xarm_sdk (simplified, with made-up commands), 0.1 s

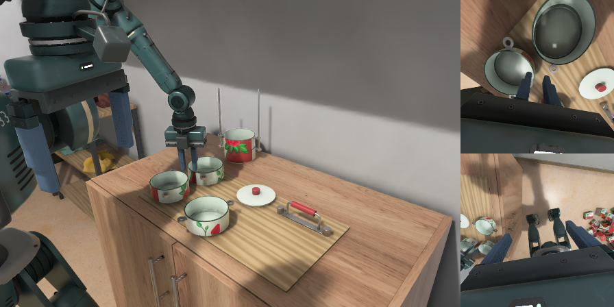R 352 17 384, 0 0 -100, 0 -100 0, 110. L 164 516 92, 0 2 -100, 96 28 0, 24. Base. Camera 656 -242 553, -38 82 -43, 91 41 -3
right.set_servo_cartesian([351.8, 17.1, 383.5, -180.0, 0.0, 0.0])
right.set_gripper_position(850)
left.set_servo_cartesian([163.9, 515.7, 91.6, 179.8, -1.1, 106.3])
left.set_gripper_position(182)
base.move(0.0, 0.0, 0.0)

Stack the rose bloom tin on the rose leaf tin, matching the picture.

right.set_servo_cartesian([352.0, 17.1, 383.5, -179.9, 0.0, 0.0])
left.set_servo_cartesian([161.2, 501.1, 86.5, 179.4, -0.7, 113.8])
base.move(0.1, -0.1, 0.0)
